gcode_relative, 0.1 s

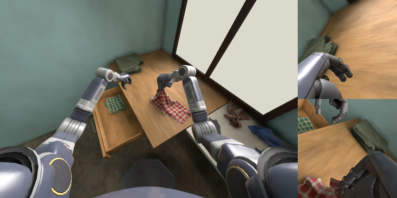R 608 -82 900, 8 8 -99, 67 73 11, 0, tips 16 37 125, 22 50 125, 3 45 124, -13 47 121, -27 49 110. L 647 163 881, 10 -5 -99, -91 40 -11, 41, tips 15 -19 124, 24 -75 125, 6 -76 125, -10 -40 66, -22 -39 60. Base. Head 0 52. Camera 110 1 1407, 61 0 -79, 0 -100 0

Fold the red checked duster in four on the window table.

T1 G91 G1 X5.2 Y-11.3 Z2.0 A0.7 B-0.7 C-1.1 S0.0
T2 G91 G1 X-3.3 Y-11.1 Z0.0 A0.2 B0.2 C2.7 S41.3
